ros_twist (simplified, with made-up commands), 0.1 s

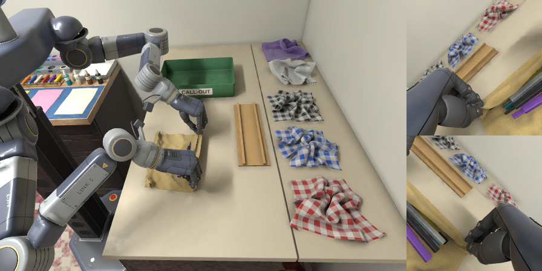R 509 -203 55, 17 3 -98, 96 20 17, 0, tips 13 41 124, 21 49 125, 5 50 127, -13 47 121, -27 49 109. L 518 0 49, 17 -4 -98, -96 21 -18, 0, tips 15 -41 124, 22 -52 126, 2 -49 125, -12 -47 122, -28 -49 110. Base. Camera 602 -637 641, -7 71 -70, 100 4 -7

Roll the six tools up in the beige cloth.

right_twist: {linear: {x: -0.034, y: -0.002, z: 0.003}, angular: {x: 0.00, y: 0.00, z: 0.00}}
right_gripper: {position: 0.000}
right_thumb: {thumb_x: 0.000, thumb_y: 0.000, thumb_z: 0.000}
right_index: {index_x: 0.000, index_y: 0.000, index_z: 0.000}
right_middle: {middle_x: 0.000, middle_y: 0.000, middle_z: 0.000}
right_ring: {ring_x: 0.000, ring_y: 0.000, ring_z: 0.000}
right_little: {little_x: 0.000, little_y: 0.000, little_z: 0.000}
left_twist: {linear: {x: -0.023, y: -0.002, z: 0.006}, angular: {x: 0.01, y: -0.08, z: -0.01}}
left_gripper: {position: 0.000}
left_thumb: {thumb_x: 0.000, thumb_y: 0.000, thumb_z: 0.000}
left_index: {index_x: 0.000, index_y: 0.000, index_z: 0.000}
left_middle: {middle_x: 0.000, middle_y: 0.000, middle_z: 0.000}
left_ring: {ring_x: 0.000, ring_y: 0.000, ring_z: 0.000}
left_little: {little_x: 0.000, little_y: 0.000, little_z: 0.000}
cmd_vel: {linear: {x: 0.000, y: 0.000}, angular: {z: 0.00}}
